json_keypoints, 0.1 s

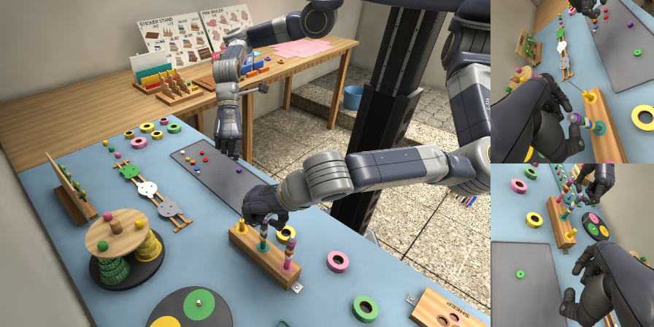R 472 -162 943, 2 2 -100, 63 78 3, 11, tips 17 28 106, 18 65 108, 7 43 74, -10 40 66, -21 39 60. L 587 71 941, 0 -2 -100, -22 98 -2, 9, tips 17 -30 106, 18 -65 108, 6 -43 73, -10 -40 64, -21 -38 57. Base. Camera 907 356 1444, -53 -58 -62, -74 67 0
{"right": {"points": [469.8, -165.2, 1062.5, 462.1, -174.4, 942.1, 481.5, -150.3, 943.0], "thumb": [17.3, 28.4, 106.5], "index": [17.7, 65.4, 108.2], "middle": [6.6, 43.4, 73.9], "ring": [-9.6, 40.2, 65.9], "little": [-21.0, 39.2, 59.6]}, "left": {"points": [586.6, 73.2, 1060.9, 583.5, 85.6, 940.7, 589.9, 57.0, 941.1], "thumb": [17.3, -29.7, 106.1], "index": [17.5, -64.6, 107.9], "middle": [6.1, -43.4, 73.0], "ring": [-9.5, -40.3, 64.4], "little": [-21.0, -38.3, 57.3]}, "base": [0.0, 0.0, 0.000]}

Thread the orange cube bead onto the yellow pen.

{"right": {"points": [469.9, -165.4, 1062.6, 462.2, -174.6, 942.2, 481.6, -150.6, 943.1], "thumb": [17.3, 28.6, 106.4], "middle": [6.6, 43.4, 74.0], "ring": [-9.6, 40.3, 65.7], "little": [-21.1, 39.0, 59.3]}, "left": {"points": [584.2, 73.8, 1061.3, 577.2, 83.1, 941.0, 593.9, 59.5, 941.7], "thumb": [17.2, -29.8, 106.1], "index": [17.4, -64.4, 107.8], "middle": [6.1, -43.4, 74.0], "ring": [-9.6, -40.2, 65.7], "little": [-20.4, -38.0, 57.7]}, "base": [0.0, -0.1, 0.000]}
